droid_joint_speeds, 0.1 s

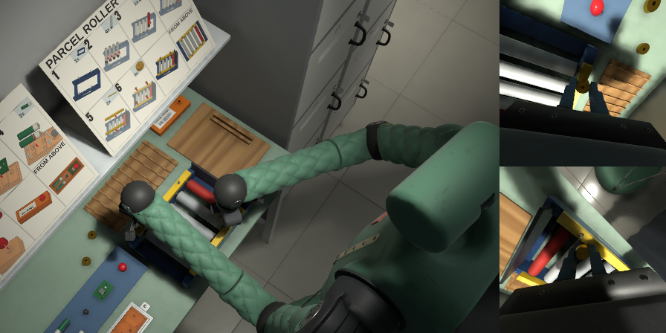R joints 26 22 -63 115 32 -102 9, 518 46 98, 4 3 -100, -87 49 -2, 23. L joints 10 -6 2 105 -8 -110 101, 686 218 98, 6 1 -100, 96 26 6, 24. Torso joints 934. Base. Camera 129 505 1742, 25 -35 -90, -75 -66 5

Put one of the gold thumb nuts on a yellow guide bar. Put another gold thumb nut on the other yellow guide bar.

[-0.02, 0.05, 0.01, 0.03, 0.09, -0.09, -0.01, 0.87, 0.07, -0.04, -0.06, -0.11, -0.09, -0.14, 0.04, 0.87, 0.000, 0.000, 0.000, 0.00]
